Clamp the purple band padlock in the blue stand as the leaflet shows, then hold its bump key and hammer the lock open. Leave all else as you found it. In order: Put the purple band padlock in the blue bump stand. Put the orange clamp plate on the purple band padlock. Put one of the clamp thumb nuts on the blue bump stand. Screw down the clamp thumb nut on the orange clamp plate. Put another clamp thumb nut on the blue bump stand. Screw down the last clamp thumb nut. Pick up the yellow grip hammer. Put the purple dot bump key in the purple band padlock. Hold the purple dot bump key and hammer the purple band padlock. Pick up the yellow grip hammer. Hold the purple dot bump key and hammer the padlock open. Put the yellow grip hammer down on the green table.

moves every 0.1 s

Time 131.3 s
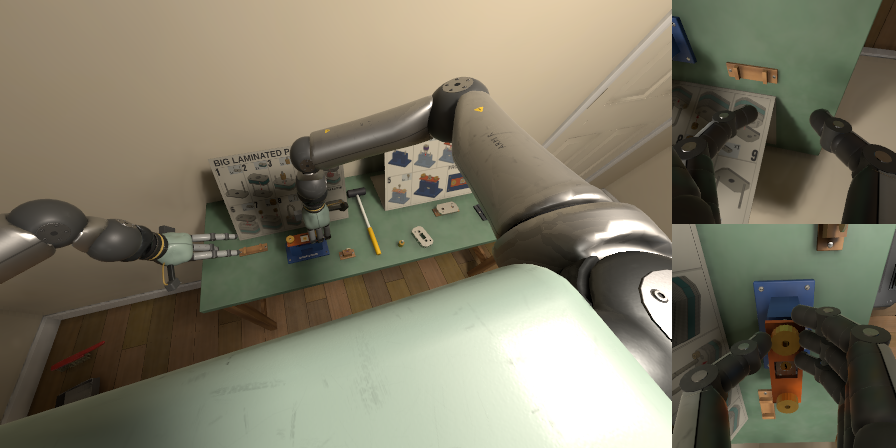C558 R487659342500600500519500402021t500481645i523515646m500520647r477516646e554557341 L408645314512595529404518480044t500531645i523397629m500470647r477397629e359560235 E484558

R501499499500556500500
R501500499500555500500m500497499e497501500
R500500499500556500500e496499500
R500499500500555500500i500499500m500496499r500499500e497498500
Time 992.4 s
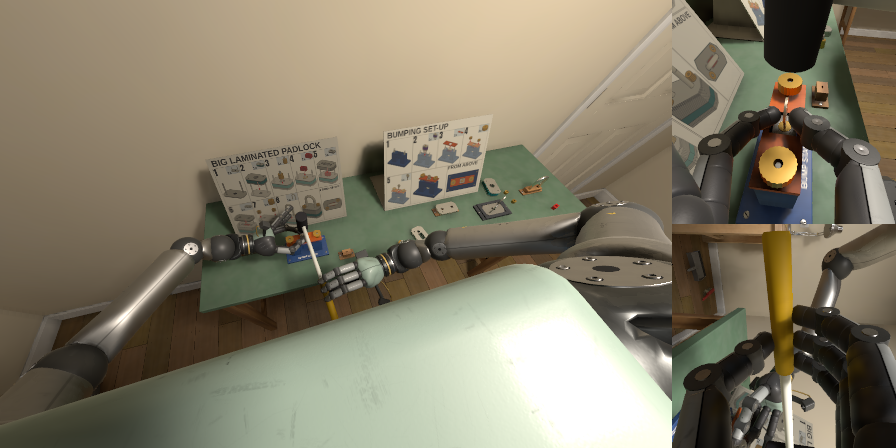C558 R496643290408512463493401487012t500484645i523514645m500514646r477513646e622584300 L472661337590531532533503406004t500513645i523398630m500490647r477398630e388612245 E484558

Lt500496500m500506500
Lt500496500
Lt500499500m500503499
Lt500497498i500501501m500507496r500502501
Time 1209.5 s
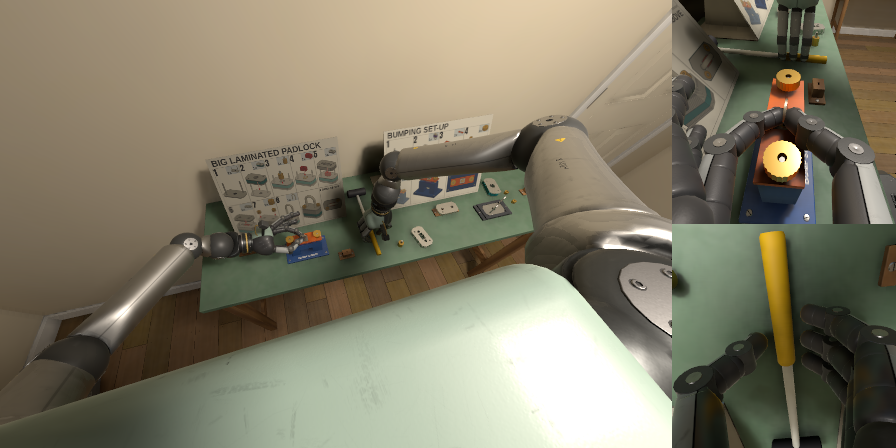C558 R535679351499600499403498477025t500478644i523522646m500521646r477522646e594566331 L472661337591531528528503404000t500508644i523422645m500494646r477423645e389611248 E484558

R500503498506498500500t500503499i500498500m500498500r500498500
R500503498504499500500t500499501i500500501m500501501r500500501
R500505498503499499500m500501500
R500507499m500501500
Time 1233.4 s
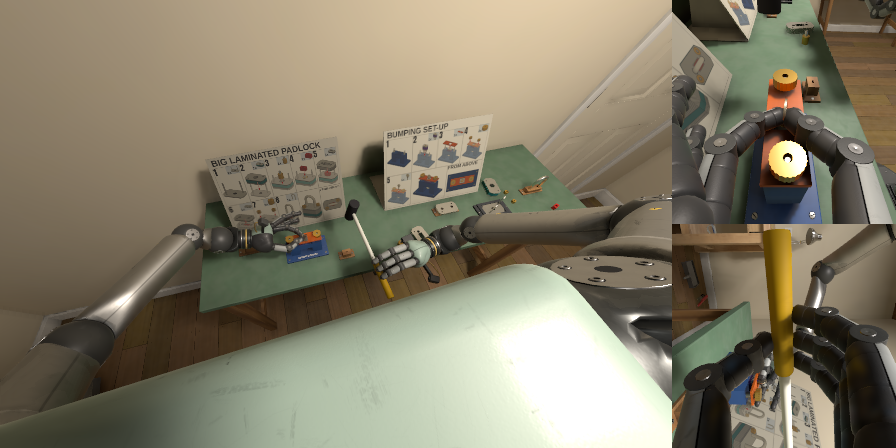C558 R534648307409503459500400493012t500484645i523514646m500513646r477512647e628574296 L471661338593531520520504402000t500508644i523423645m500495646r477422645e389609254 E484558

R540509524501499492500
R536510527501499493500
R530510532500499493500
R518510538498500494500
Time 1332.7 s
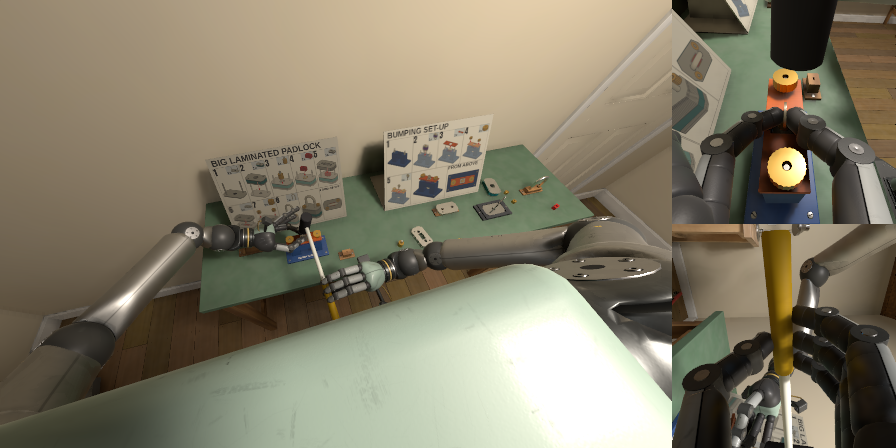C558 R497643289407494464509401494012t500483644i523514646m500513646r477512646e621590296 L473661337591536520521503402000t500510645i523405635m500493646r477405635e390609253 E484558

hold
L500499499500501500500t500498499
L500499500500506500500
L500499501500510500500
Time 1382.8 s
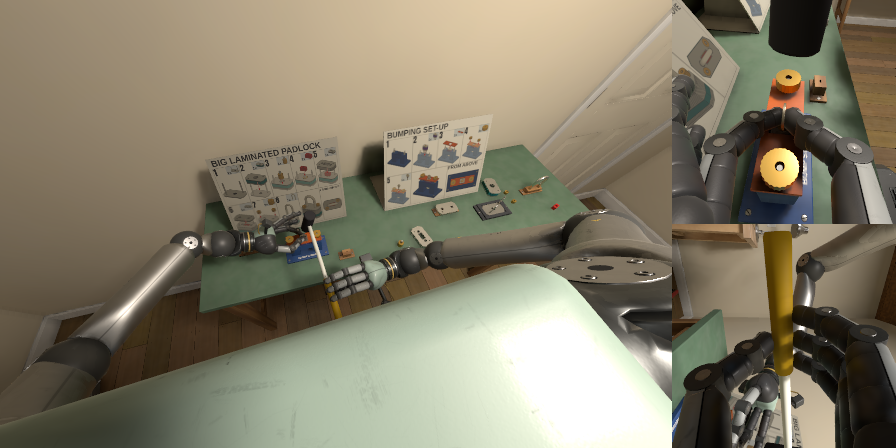C558 R499644290407493463511401491012t500484645i523514646m500513647r477512646e620588299 L473661337589536528529503404000t500507644i523422645m500494646r477422645e389611247 E484558

L499495498
L499493499
L499492499
L499492499
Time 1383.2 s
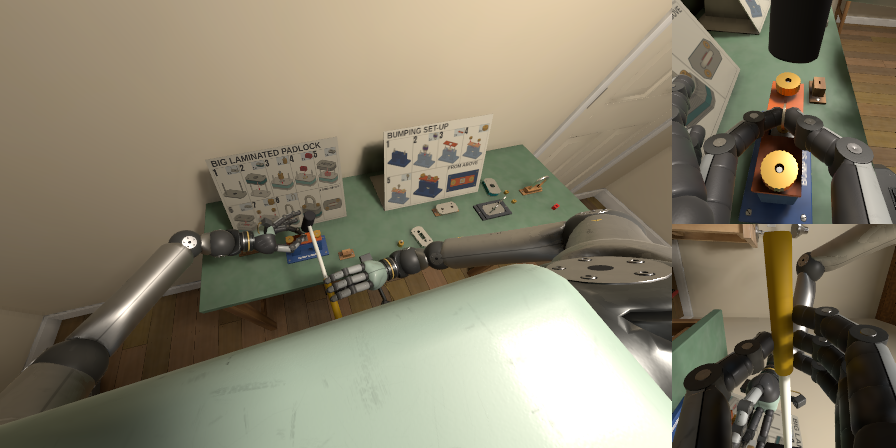C558 R499644290407493463511401491012t500484645i523514646m500513647r477512646e620588298 L473659337589536528529503404000t500507644i523422645m500494646r477422645e388611246 E484558

L499494498
hold
hold
hold
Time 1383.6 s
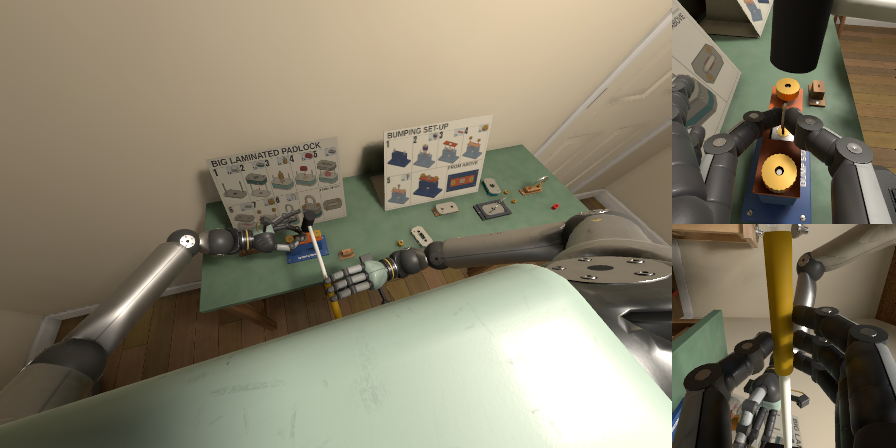C558 R499644290407493463511401491012t500484645i523514646m500513647r477512646e620588299 L473658337589536529529503404000t500507644i523422645m500494646r477422645e388611247 E484558

Lt500489495m500516492
Lt500500501m500501500
Lt500501500m500499500
hold
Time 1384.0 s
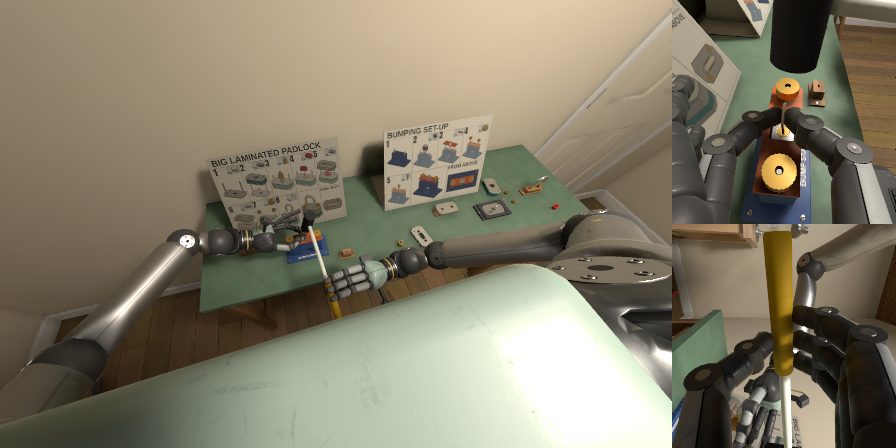C558 R499644290407493463511401491012t500484645i523514646m500513647r477512646e620588299 L473658337589536529529503404000t500509645i523422645m500492647r477422645e388611247 E484558

Lt500501499m500500499
Lm500500499
Lt500505499i500498499m500496499r500498499
Lt500509500i500487493m500492500r500488494
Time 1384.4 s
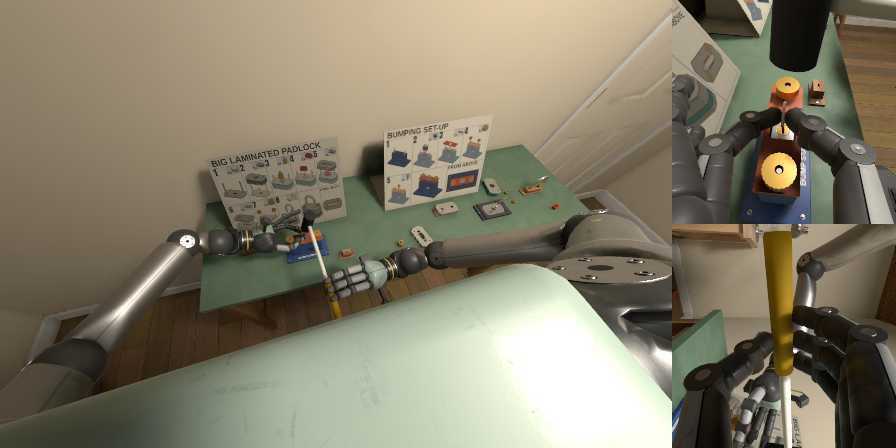C558 R499644290407493463511401491012t500484645i523514646m500513647r477512646e620588299 L473658337589536528529503404002t500510644i523422645m500491646r477422644e388611247 E484558

Lt500508501i500482489r500483491
Lt500505501i500482488m500496501r500484490
Li500488491r500489492
Li500492494r500496496
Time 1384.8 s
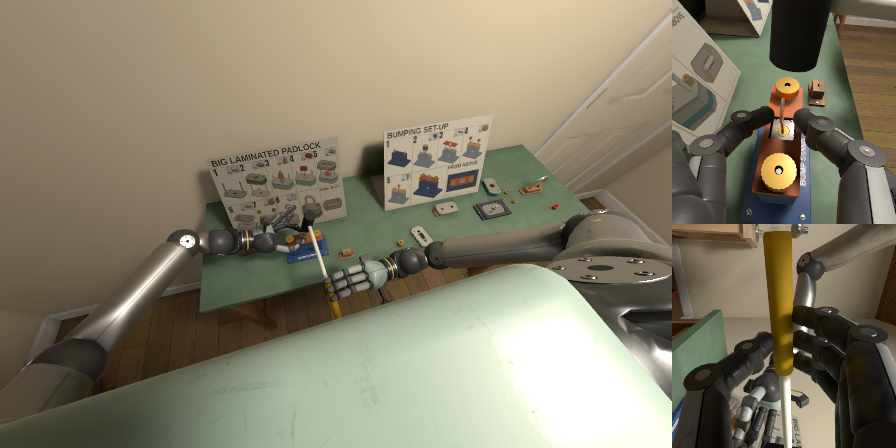C558 R499644290407493463511401491012t500484645i523514646m500513647r477512646e620588299 L473658337589536528529503404015t500517645i523402633m500484647r477405635e388611247 E484558

hold
Li500498498r500496497
Lr500495496
Li500499499r500496497
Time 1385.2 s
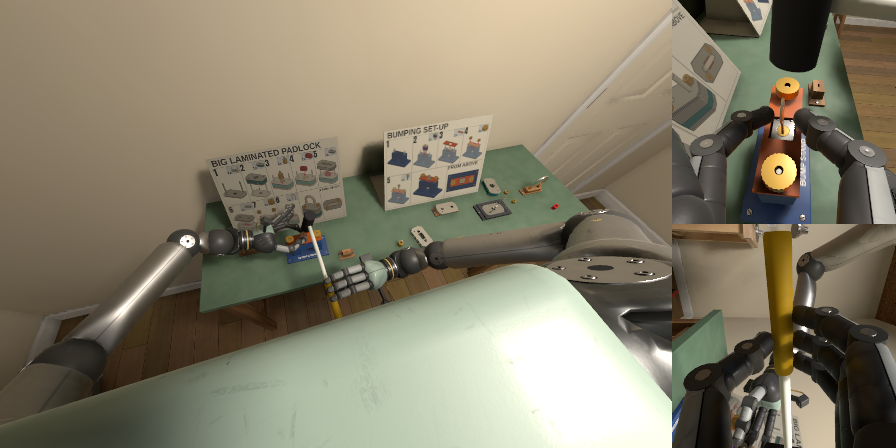C558 R499644290407493463511401491012t500484645i523514646m500513647r477512646e620588299 L473658337589536528529503404015t500517645i523400631m500484647r477403634e388611247 E484558

Li500496496r500496497
L496499498i500496496r500496496
L489499496
L484499495i500498498r500496496
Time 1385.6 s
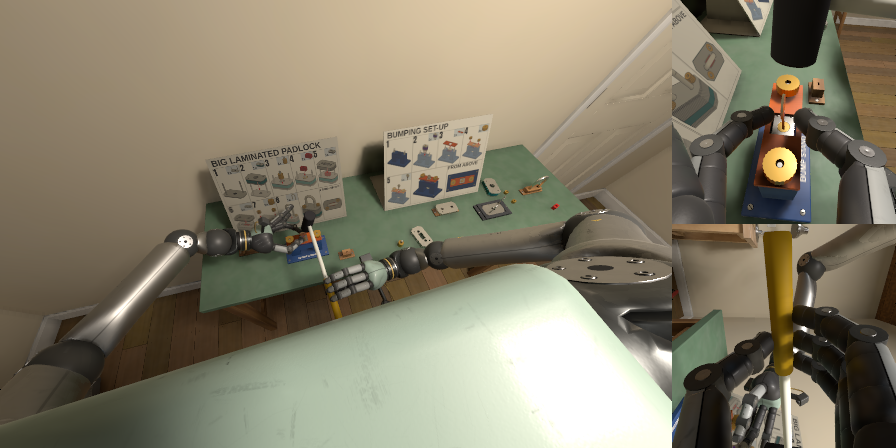C558 R499644290407493463511401491012t500484645i523514646m500513647r477512646e620588299 L470658337589536528529503404015t500517645i523400632m500484647r477401632e387610246 E484558

L483499495r500497498
L487499496
L494499497r500497497
hold
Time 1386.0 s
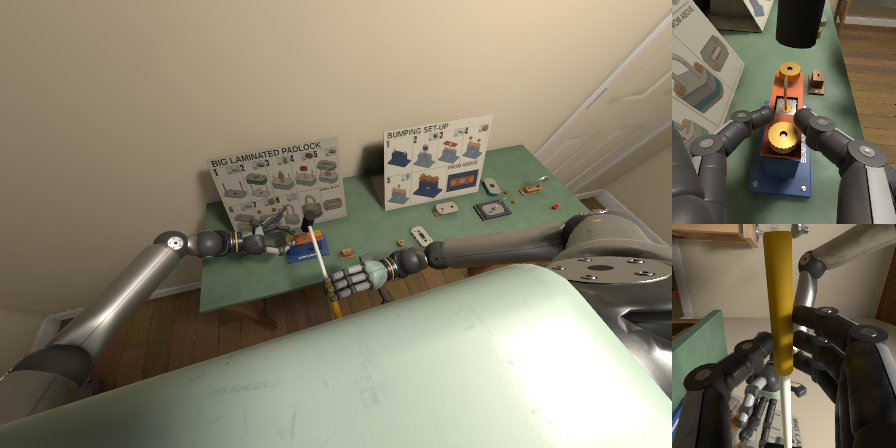C558 R499644290407493463511401491012t500484645i523514646m500513647r477512646e620588299 L465658336589536529529503404015t500517645i523400632m500484647r477398630e385609244 E484558

Lr500499499
hold
R498498499502500498500
R495498499503500493500e501491507
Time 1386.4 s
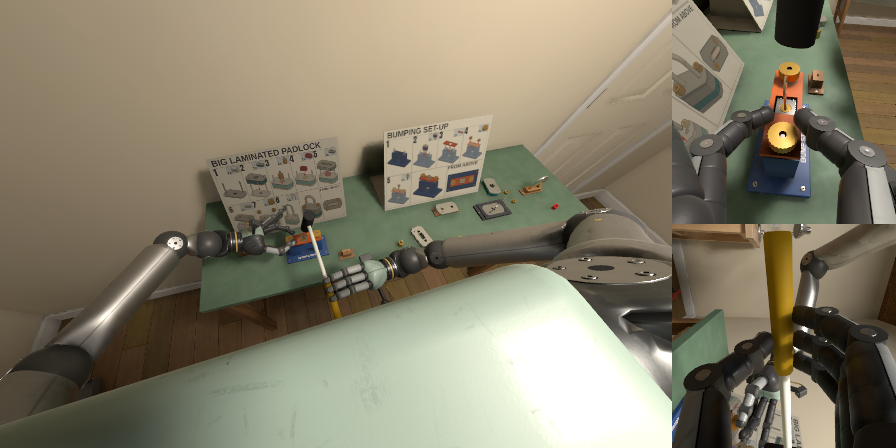C558 R498643290407496463508401490012t500484645i523514646m500513647r477512646e620588299 L465658336589536528529503404015t500517645i523400632m500484647r477397629e385609244 E484558

R492497499503500490500
R491497500504500489500
R493497500503500492500
R497498499502500496500
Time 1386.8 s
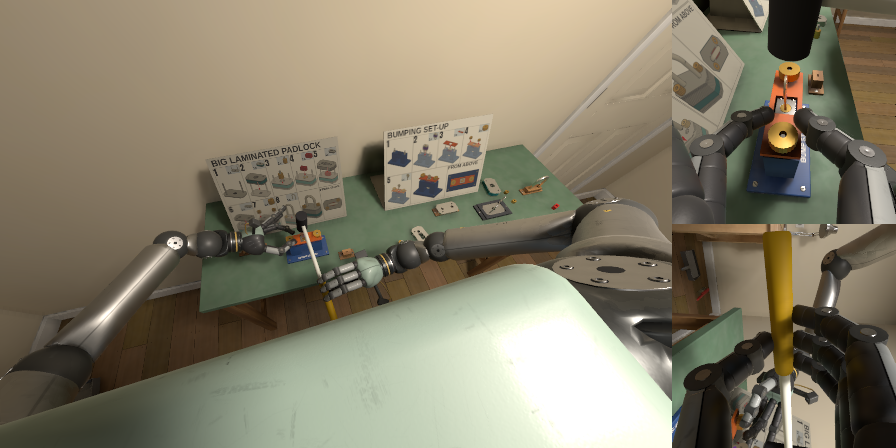C558 R495643290408510463495401487012t500484645i523514646m500513647r477512646e621584301 L465658336589536528529503404015t500517645i523400632m500484647r477397629e385609244 E484558

R500499499
hold
hold
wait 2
R500499498
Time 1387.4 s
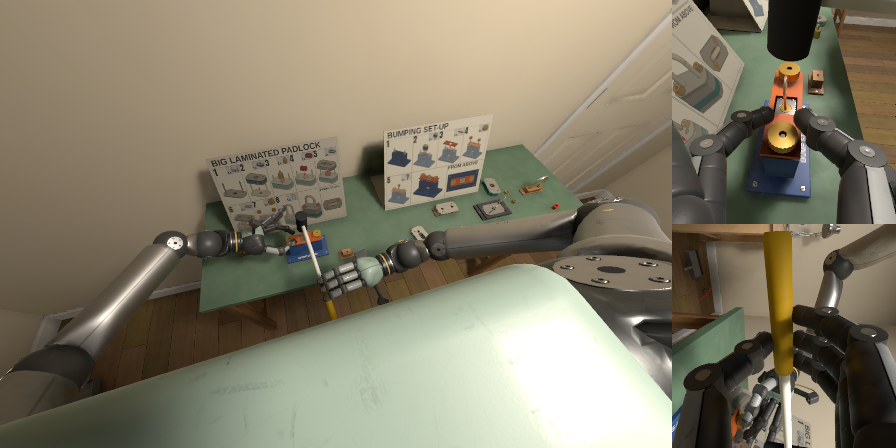C558 R495643290408510463494401486012t500484645i523514646m500513647r477512646e621583301 L465658336589536528529503404015t500517645i523400632m500484647r477397629e385609244 E484558

hold
hold
hold
R500475494506501503500
R499452490511501506500
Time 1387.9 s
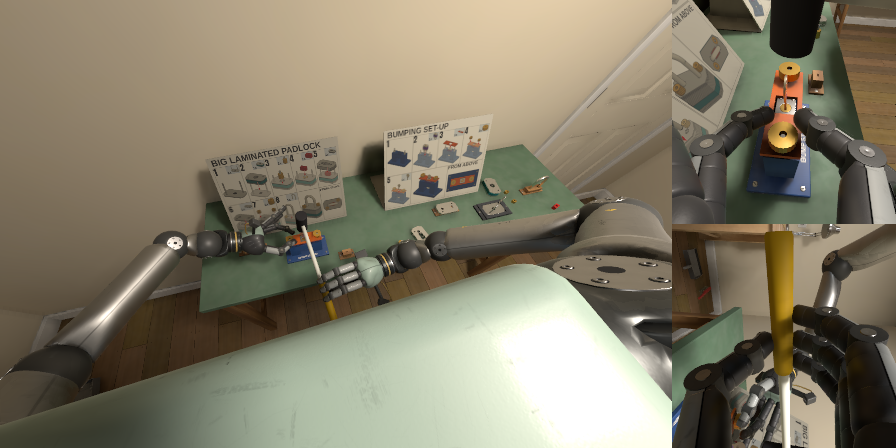C558 R495639289407510464496401484012t500484645i523514646m500513647r477512646e623581300 L465658335589536528529503404015t500517645i523400632m500484647r477397629e385609244 E484558

R495449491514501507500
R491458494513501506500
R492476497508500503500
R497498500501500500500
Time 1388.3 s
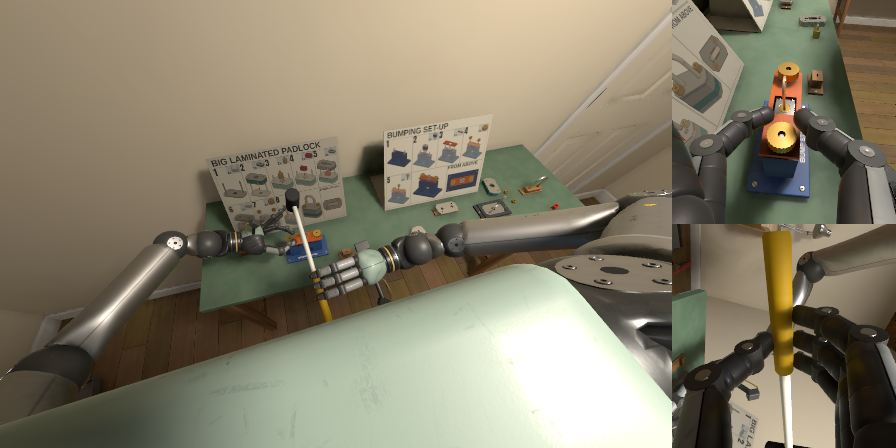C558 R492622287406509466503406467012t500484645i523514646m500513647r477513646e627575299 L465658336589536528529503404015t500517645i523400632m500484647r477397629e385609245 E484558

R503541505487499496500
R507581509474498492500e474538511
R509597510468498490500e465547512
R510538504487500496500
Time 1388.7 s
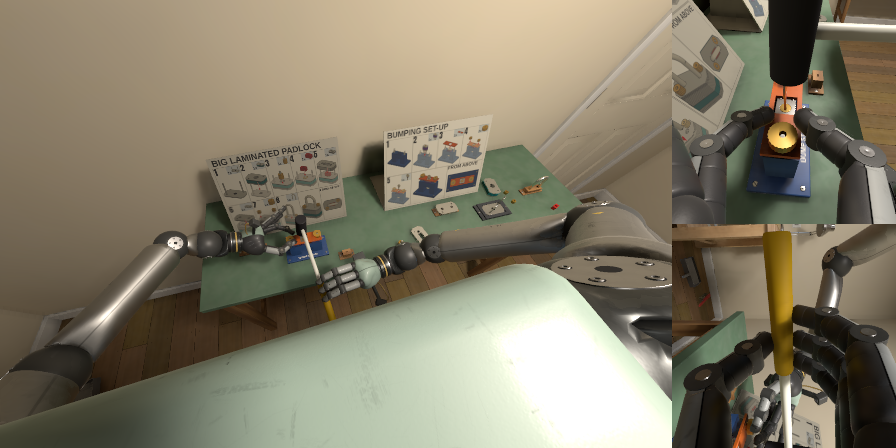C558 R495650291408507462493400499012t500484645i523512645m500513647r477515647e617589302 L465658336589536529529503404015t500517645i523400632m500484647r477397629e385609244 E484558

R513458496514501504500t500523489i500492497m500487495r500485495
R514414492528502508500
R502457493516501504500i500488496r500490496
R488530499494499498500
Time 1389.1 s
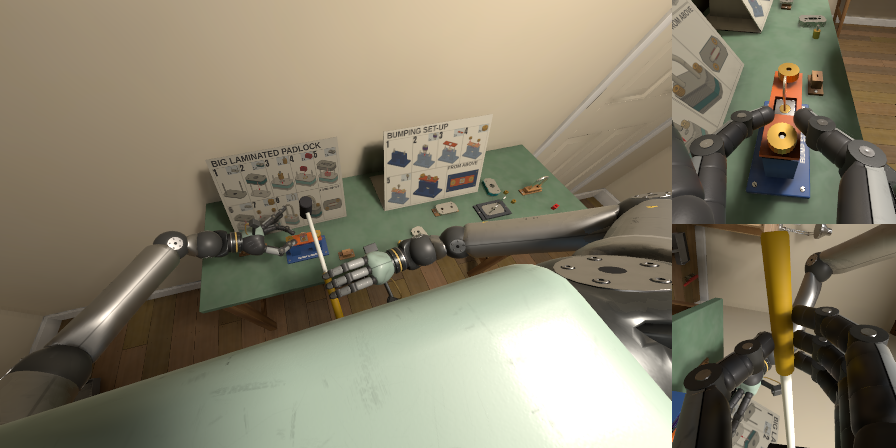C558 R499631290407509465499403477011t500484645i523514646m500513647r477513647e627576298 L465658336589536528529503404015t500517645i523400632m500484647r477397629e384609245 E484558

R485546504488499497500
R492521504
hold
hold
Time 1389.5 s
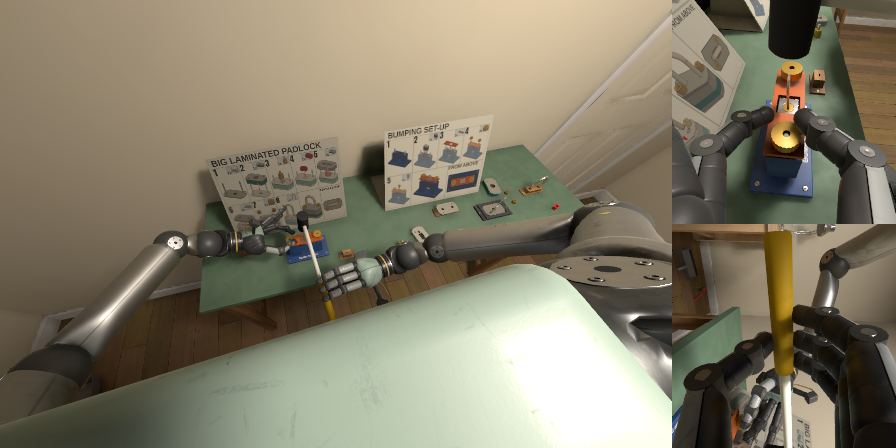C558 R495643290407508463497401488011t500484645i523514646m500513647r477513646e621585300 L465658335589536528529503404015t500518645i523400632m500484647r477397629e385609243 E484558

hold
hold
R502470496508499503500
R502441493515498507500
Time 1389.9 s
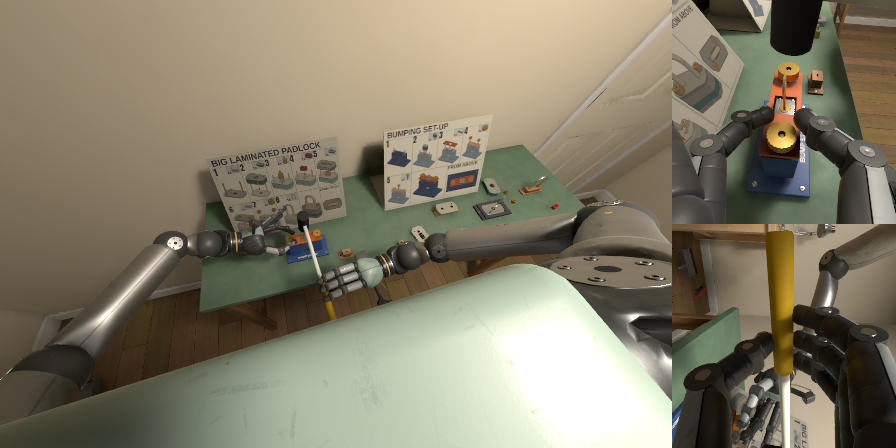C558 R495639289407508463498401484011t500484645i523515646m500513647r477512646e623582300 L465658336589536528529503404015t500518645i523400632m500484647r477397629e385609244 E484558

R492426492521499509500e516467497
R482436493520500508500
R487480495507500503500
R498533498490499497500
